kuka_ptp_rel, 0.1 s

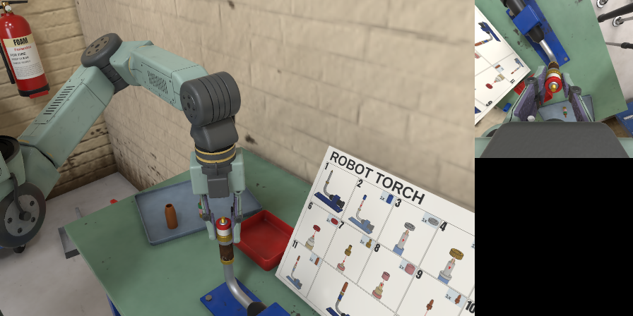R joints -12 112 74 122 62 91 -150, 437 -306 199, 0 0 -100, -59 81 0, 28. Torso joints 617. Base. Camera -3 -650 673, 71 49 -51, 53 -84 -7

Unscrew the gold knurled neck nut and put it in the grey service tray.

PTP_REL {A1 0.02, A2 0.02, A3 -0.03, A4 0.02, A5 -0.01, A6 0.01, A7 -0.05}
GRIP(18.2)
